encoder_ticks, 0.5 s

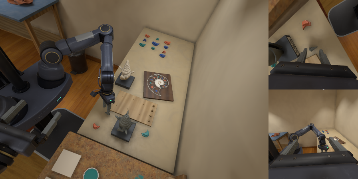R joints 45 22 45 94 49 90 74, 402 -121 440, -19 98 -7, 98 19 -2, 110. L joints 52 64 68 113 98 -60 -66, 452 167 59, 14 -27 -95, -84 47 -26, 42. Torso joints 583. Base. Camera 712 -205 875, -17 58 -79, 88 45 14
2558,2297,2560,3121,2602,3070,2888,110,2645,2777,2822,3334,3161,1371,1294,42,583,0,0,2048

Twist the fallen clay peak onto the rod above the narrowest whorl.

2558,2296,2560,3121,2603,3070,2889,110,2550,2729,2727,3452,2867,1364,1200,33,583,0,0,2048
